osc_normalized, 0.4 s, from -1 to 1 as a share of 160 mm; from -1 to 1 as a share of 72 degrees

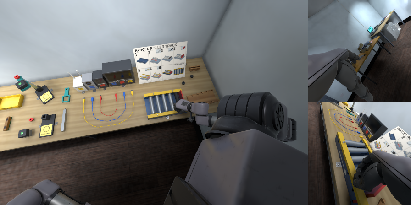R 169 -380 80, 0 0 -100, 99 -12 0, 21, tips 15 27 124, 22 63 125, 5 64 125, -12 43 55, -28 40 51. L 436 495 297, -26 37 -89, 11 -91 -41, 96, tips 15 12 123, 26 -105 124, 5 -106 125, -16 -106 122, -40 -102 103. Base. Head -60 68. Camera 189 -49 924, 19 -32 -93, -87 -50 0

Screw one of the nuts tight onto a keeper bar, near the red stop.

[0.005, -0.004, -0.002, -0.001, 0.004, -0.339, 0.87, 0.000, -0.007, 0.000, 0.000, 0.000, 0.000, 0.000, 0.000, 0.000, 0.000, 0.000, 0.000, 0.000, 0.000, 0.000, 0.000, 0.000, 0.000, 0.000, 0.000, 0.000, -1.00, 0.000, 0.000, 0.000, 0.000, 0.000, 0.000, 0.000, 0.000, 0.000, 0.000, 0.000, 0.000, 0.000, 0.000, 0.000, 0.000, 0.000, 0.000, 0.000, 0.000]
